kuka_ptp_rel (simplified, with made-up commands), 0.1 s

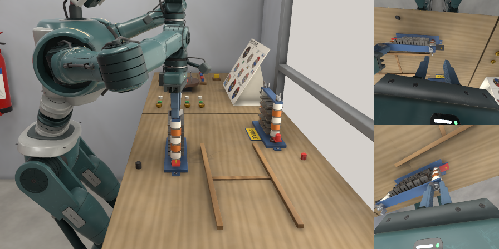R joints 104 59 -90 131 -77 94 84, 332 -207 173, 0 0 -100, -21 -98 0, 17. L joints 110 14 -78 104 -66 101 -98, 332 -6 281, 0 0 -100, 21 98 0, 36. Torso joints 339. Base. Camera 299 -1194 490, 6 94 -34, 100 -6 1

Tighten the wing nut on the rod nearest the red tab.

R: GRIP(0.2)
